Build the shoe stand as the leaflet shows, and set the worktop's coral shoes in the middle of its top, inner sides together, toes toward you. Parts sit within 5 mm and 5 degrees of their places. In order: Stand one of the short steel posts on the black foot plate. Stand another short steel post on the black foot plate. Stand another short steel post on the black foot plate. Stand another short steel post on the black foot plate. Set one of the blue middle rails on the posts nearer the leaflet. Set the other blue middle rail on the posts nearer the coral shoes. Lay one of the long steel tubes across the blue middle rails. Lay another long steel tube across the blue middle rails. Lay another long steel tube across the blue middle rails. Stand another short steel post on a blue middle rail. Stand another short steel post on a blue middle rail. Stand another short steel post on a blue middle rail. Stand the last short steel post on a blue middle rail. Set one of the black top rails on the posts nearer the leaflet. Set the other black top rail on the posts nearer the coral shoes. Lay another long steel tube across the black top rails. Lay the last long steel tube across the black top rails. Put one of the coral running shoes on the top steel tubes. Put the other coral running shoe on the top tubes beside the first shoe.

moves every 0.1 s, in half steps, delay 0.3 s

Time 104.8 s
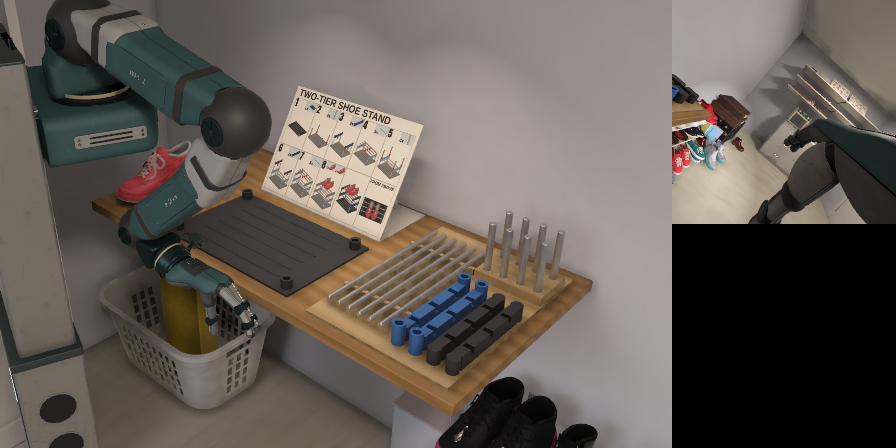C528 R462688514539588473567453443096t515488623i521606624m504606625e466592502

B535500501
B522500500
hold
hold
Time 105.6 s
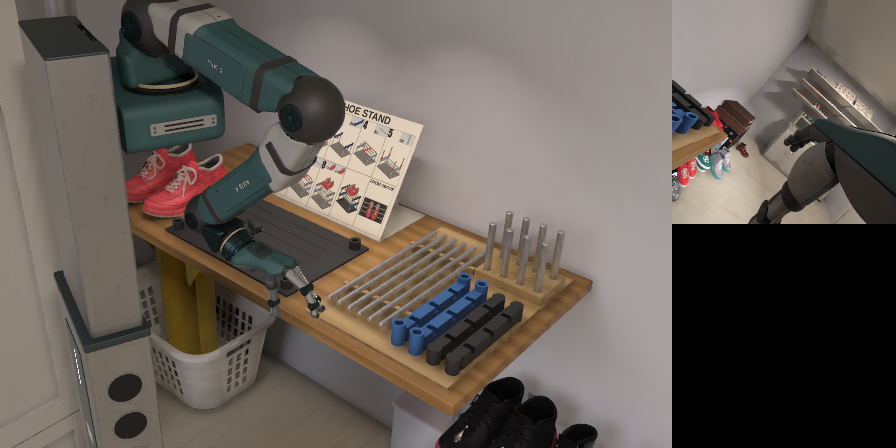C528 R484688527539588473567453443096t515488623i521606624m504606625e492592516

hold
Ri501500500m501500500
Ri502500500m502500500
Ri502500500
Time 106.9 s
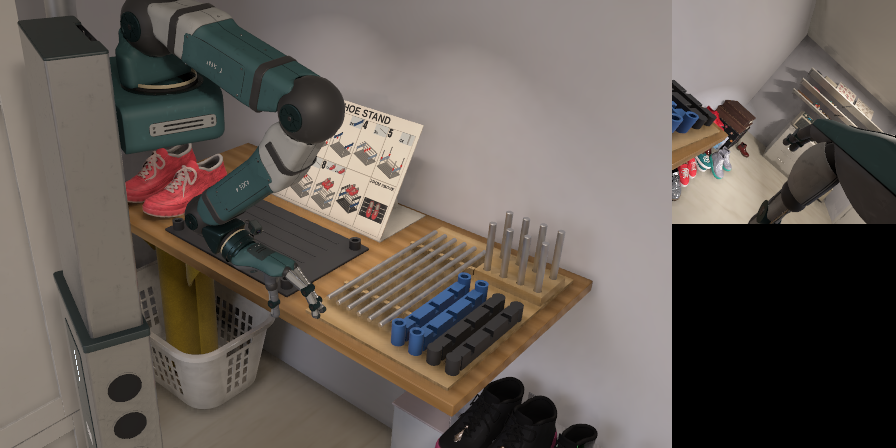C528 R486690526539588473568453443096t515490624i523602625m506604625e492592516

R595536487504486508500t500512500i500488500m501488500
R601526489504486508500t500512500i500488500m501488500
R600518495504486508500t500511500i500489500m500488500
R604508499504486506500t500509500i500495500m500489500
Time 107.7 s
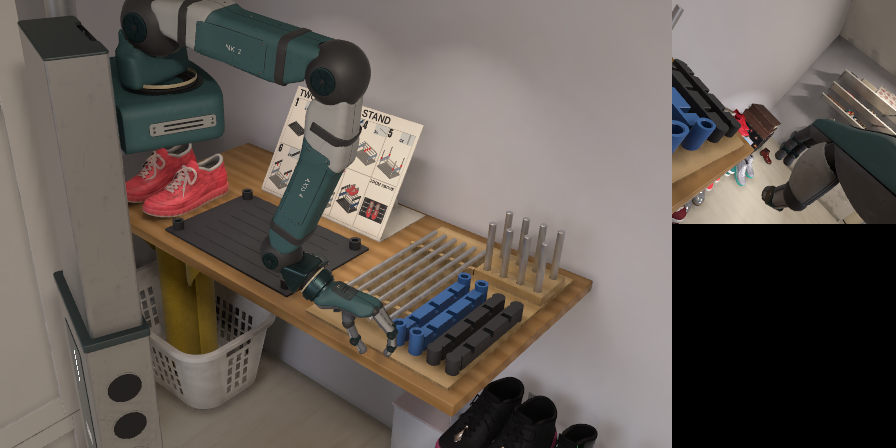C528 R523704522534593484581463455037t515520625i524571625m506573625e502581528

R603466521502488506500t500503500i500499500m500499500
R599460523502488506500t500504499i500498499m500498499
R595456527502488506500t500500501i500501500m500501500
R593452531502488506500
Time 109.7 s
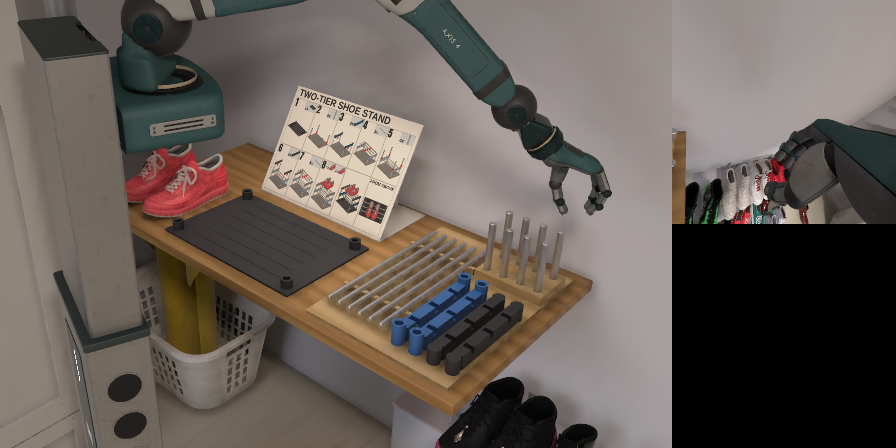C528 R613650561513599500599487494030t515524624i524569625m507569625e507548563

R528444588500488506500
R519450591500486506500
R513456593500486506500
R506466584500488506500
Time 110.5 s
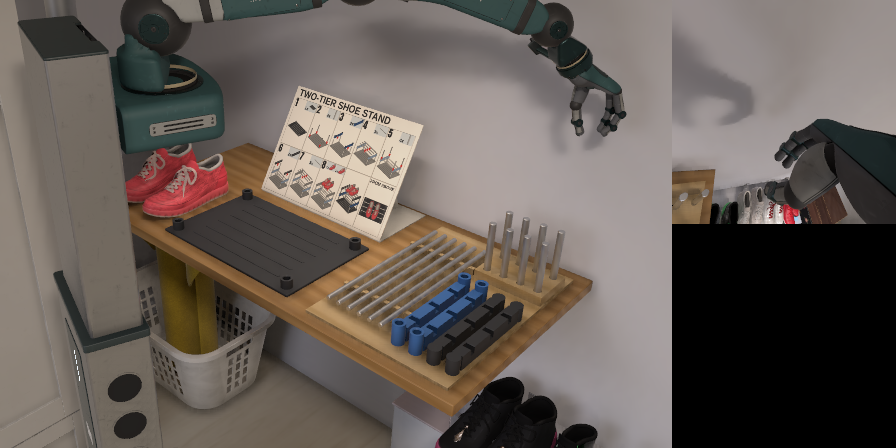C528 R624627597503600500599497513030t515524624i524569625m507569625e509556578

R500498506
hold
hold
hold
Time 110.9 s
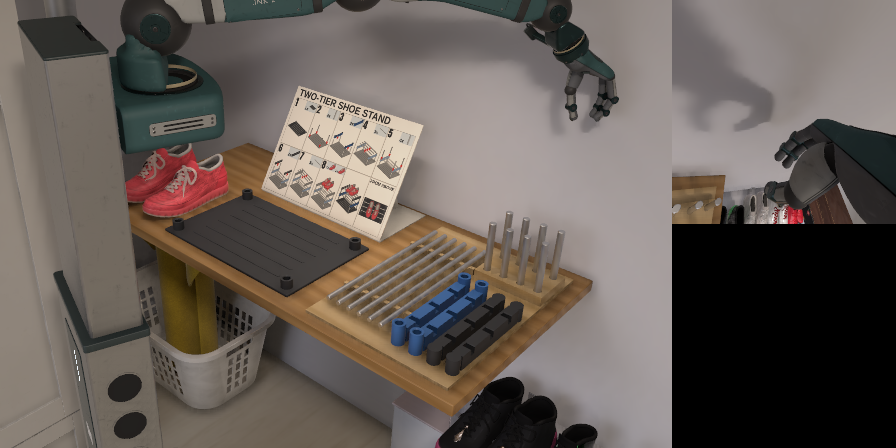C528 R623624605500600500598500517030t515524624i524569625m507569625e509559582

R500506500
R500514500e500512500
R500524500e500522500
R500532500e500530500
R500540500e500536500
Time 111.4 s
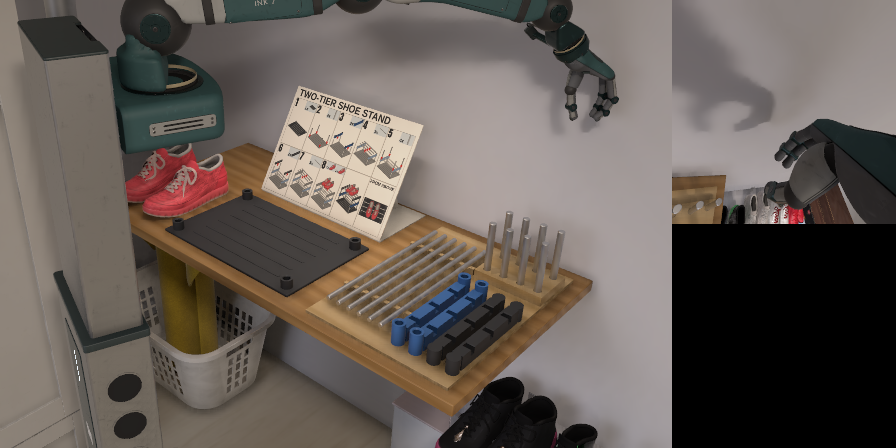C528 R623624606500600500599500517030t515524624i524569625m507569625e509560582

R500544500e500538500
R500538500e500534500
R500530500e500530500
R500528500e500532500
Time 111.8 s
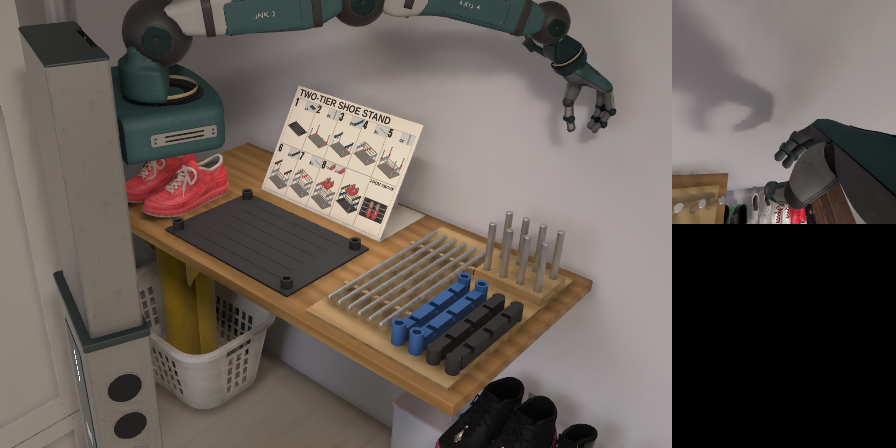C528 R623632606500600500599500517030t515524624i524569625m507569625e509567582

R500530500e500532500
R500530500e500530500
R500532500e500532500
R500532500e500534500
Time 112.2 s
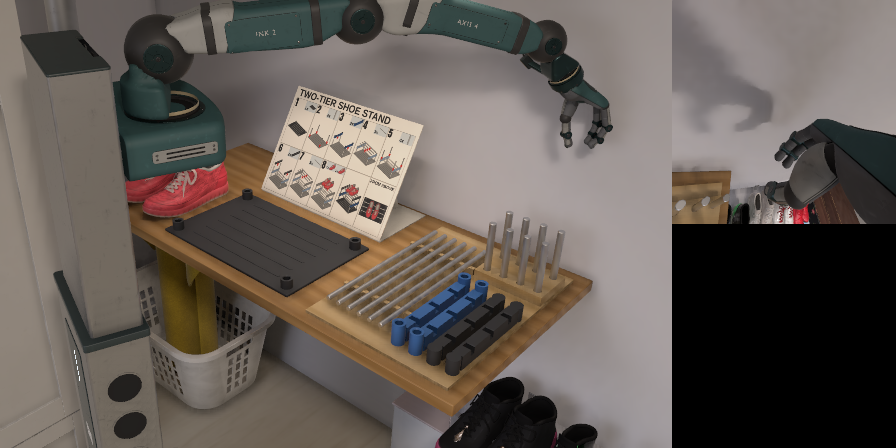C528 R623639606500600500599500517030t515524624i524569625m507569625e509574582

R500532500e500534500
R500532500e500532500
R500532500e500532500
R500530500e500532500
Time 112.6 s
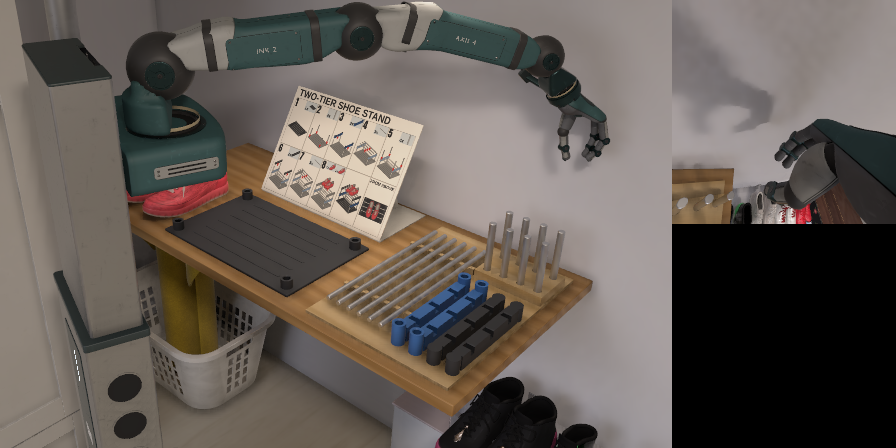C528 R623646606500600500599500517030t515524624i524569625m507569625e509581582

R500532500e500532500
R500532500e500532500
R500532500e498532498
R500532500e498534498
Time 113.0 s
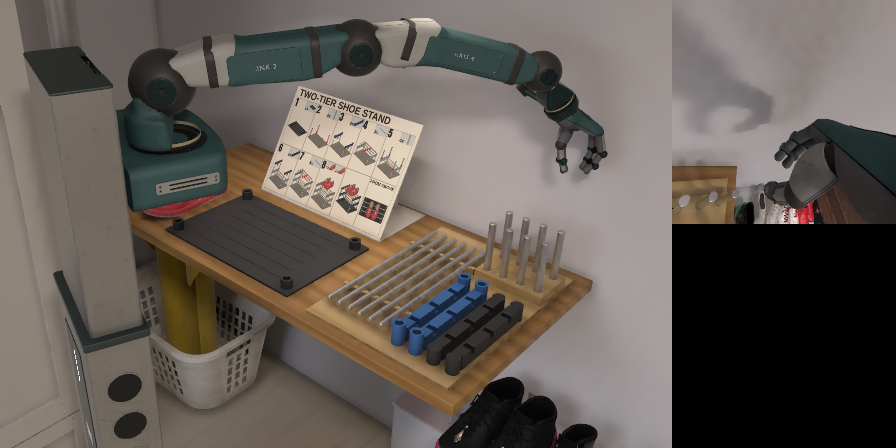C528 R623653606500600500599500517030t515524624i524569625m507569625e509588582

R500536500e498538498
R500540500e500540500
R500538500e500536500
R500534500e500532500
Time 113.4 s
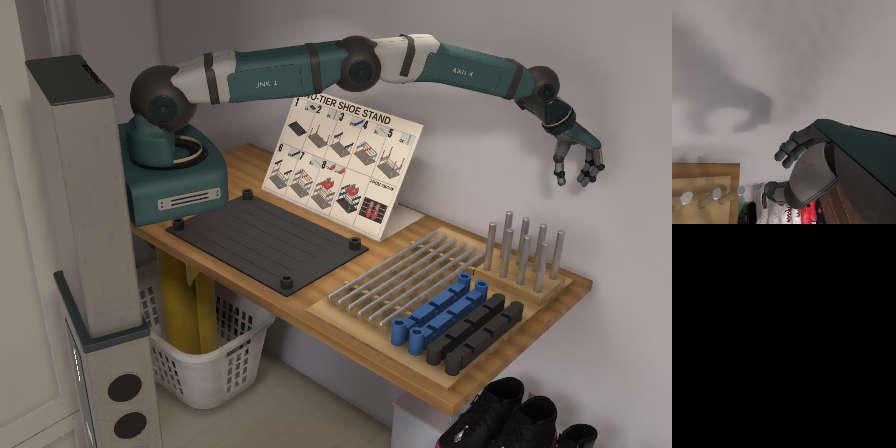C528 R623661606500600500599500517030t515524624i524569625m507569625e509596582

R500530500e498530498
R500530500e498532498
R500534500e498536498
R500538500e498538498
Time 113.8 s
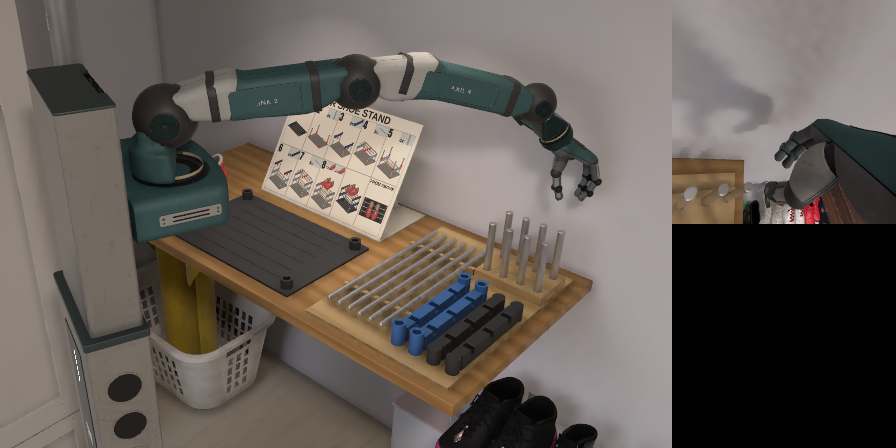C528 R623669606500600500599500517030t515524624i524569625m507569625e509604582

R500538500e498538498
R500536500e498536498
R500530500e500532500
R500522500e498526500
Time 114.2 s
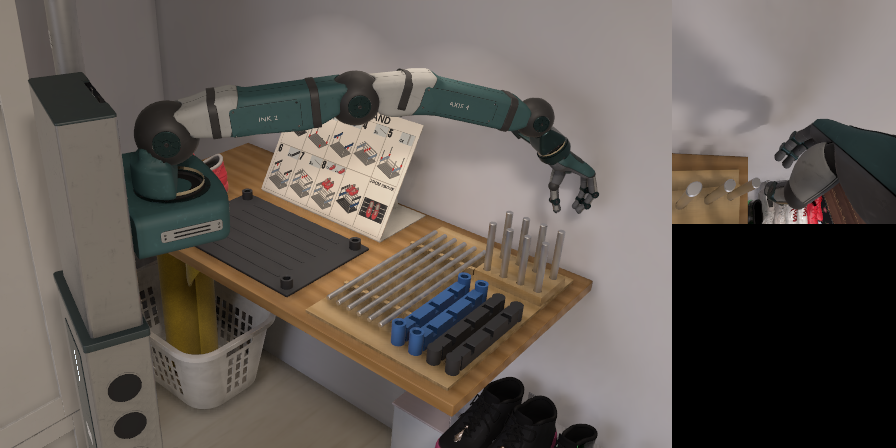C528 R623676606500600500599500517030t515524624i524569625m507569625e509611582

R500512500e498518498
hold
hold
hold
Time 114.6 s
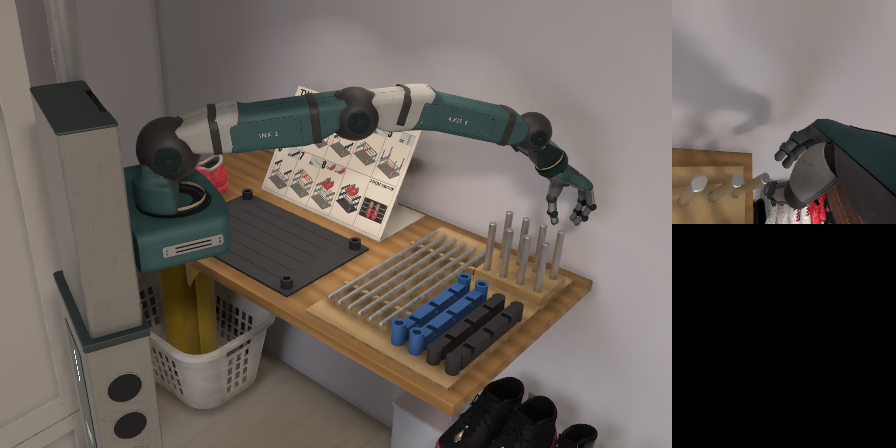C528 R624683606500600500599500517030t515524624i524569625m507569625e509618582

hold
hold
R496518500
R496534500
R498540500
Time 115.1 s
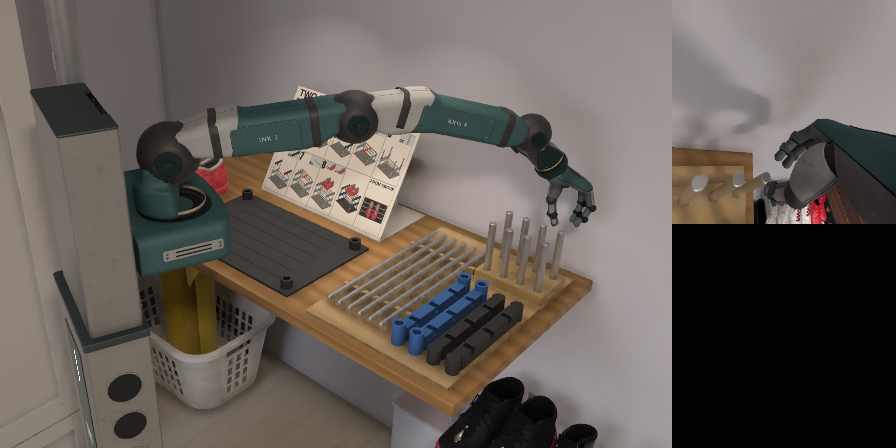C528 R624683606500600500599500517030t515524624i524569625m507569625e509619582

R498542500
R500536500
R500530500
R500518500
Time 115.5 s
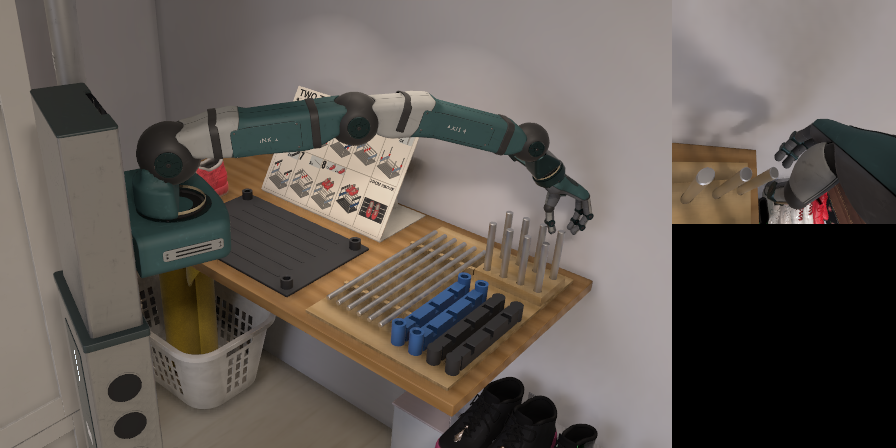C528 R623689606500600500599500517030t515524624i524569625m507569625e509621582

hold
hold
Rt500504500i500496500m500496500
hold
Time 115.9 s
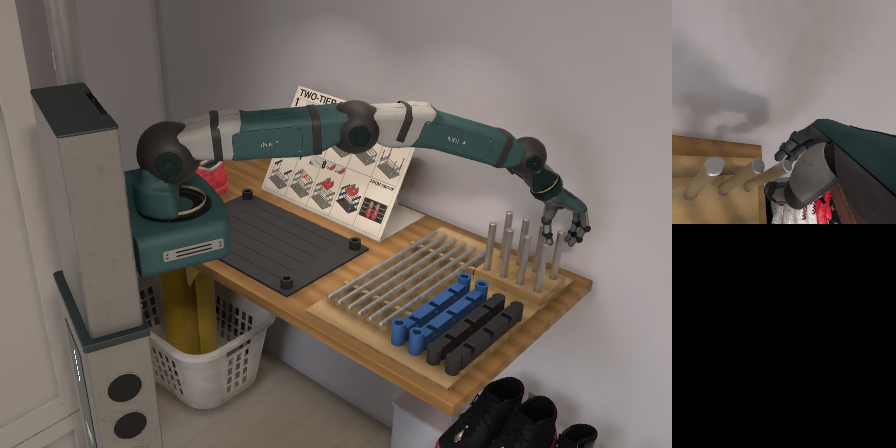C528 R623696606500600500599500517030t515524624i524569625m507569625e510624582

Rm500496500
Rt500503500i500496500m500496500
Rt500503500m500496500
Rt500503500i500496500m500496500
Rt500503500i500496500m500496500
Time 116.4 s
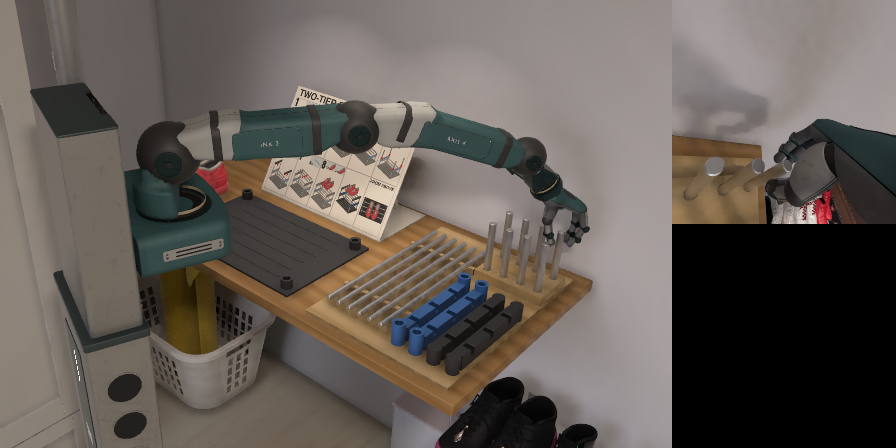C528 R623696606500600500599500517023t515528624i524565625m507565625e510624582

Rt500503500i500496500m500496500
Rt500503500i500496500m500495500
Rt500504500i500496500m500495500
Rt500499500i500501500m500495500
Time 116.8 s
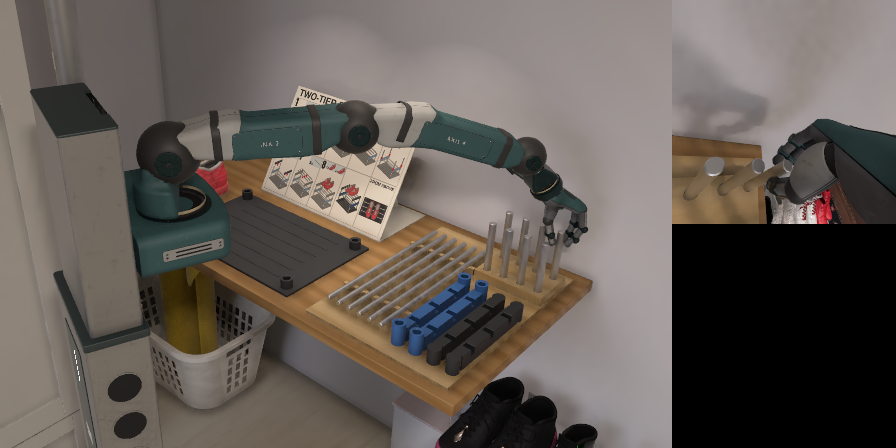C528 R623696606500600500599500517015t516531624i524561625m507560625e510624582

Rt500501500i499499500m500499500
R500502500t500509497i499496498m500497498
Rt501517495i498492498m499495497
R500498500t501513496i499494498m499496497
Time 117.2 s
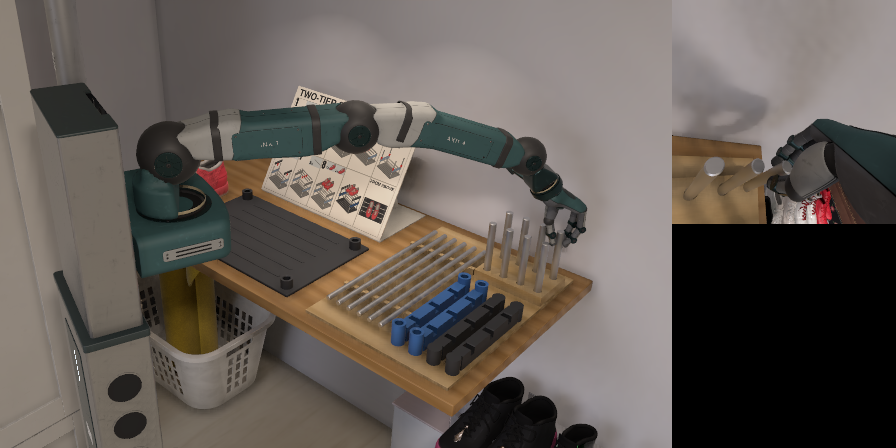C528 R623695606500600500599500517010t515532625i524558626m507556626e510624582

R500478500t501514496i499493498m499495498
R500454500i498491497
R500428500m500495498
R498412500t502513496i498490497
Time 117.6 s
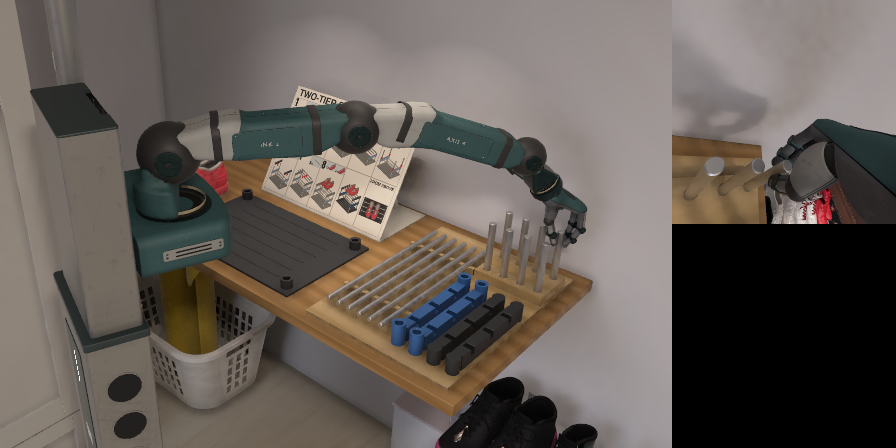C528 R623696606500600500599500517007t515535624i524558626m506555625e510624582

R498402500
R494400502
R484402505500498500500
R467406510
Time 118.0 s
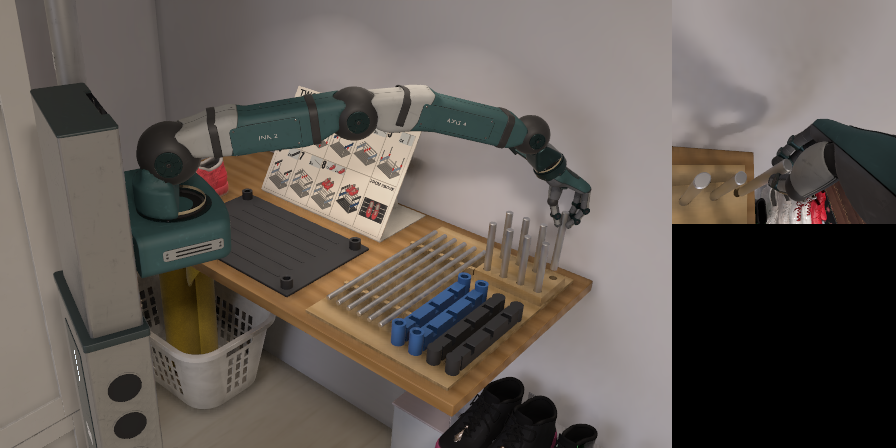C528 R623682606500600500599500517006t515535624i524558626m506554625e509616582

R441424517500496500500t502515495i498490496
R419448524500494500500t502517494i497489495m500494497
R404476527500492500500t503518493i497488495
R398498529500492500500t503519493m500493497
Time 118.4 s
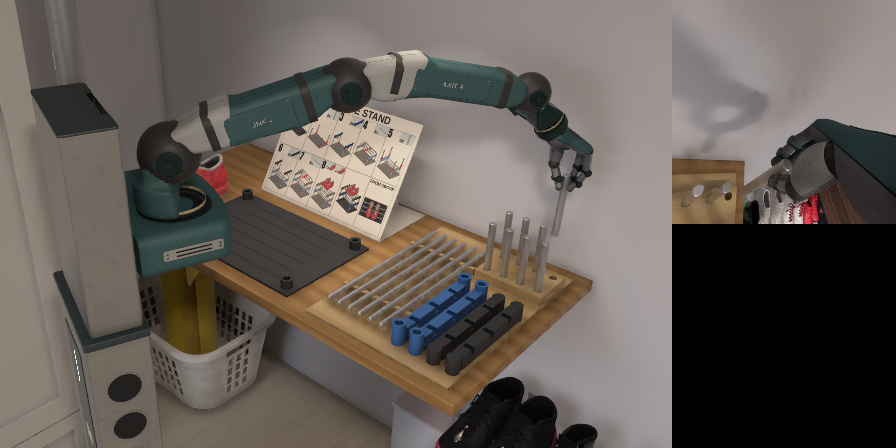C528 R619660607500600500598500518006t515535624i524558626m506554625e504601582

R396512531500492502500
R398520531500492502500
R398526531500492502500
R400530529500490502500
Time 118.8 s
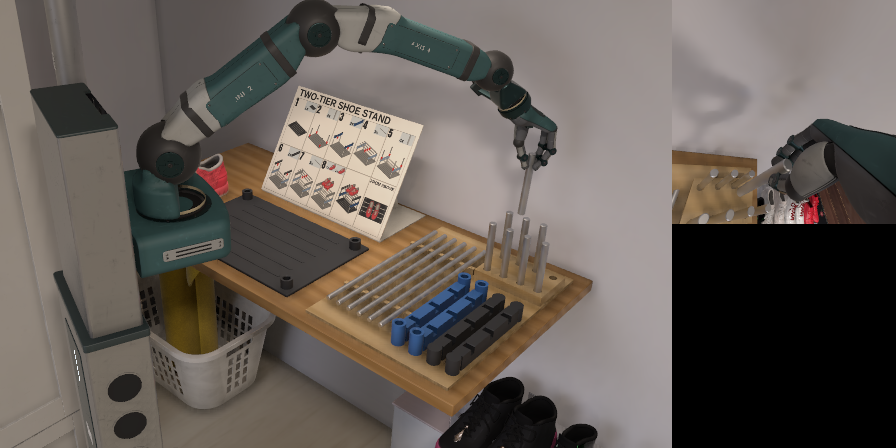C528 R600654612502600500597498523006t515535624i524558626m506554625e489577582

R402534529500490502500
R402538531500490502500
R402540531500488500500t502516494i497489496m499495497
R404542531500488500500t502514495i498490496m499496497
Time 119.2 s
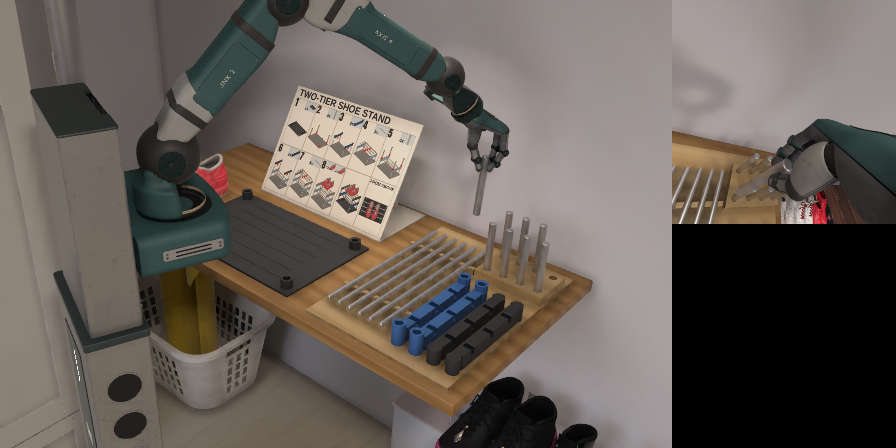C528 R577659618502600501595498530006t515535624i524558626m507554625e476565583

R404540531500488500500t502513496m499497498
R404538533500486502500
R404536537500486502500t502515495i497489496m500496498
R406534541502484500500t502517494i497488496m500495498
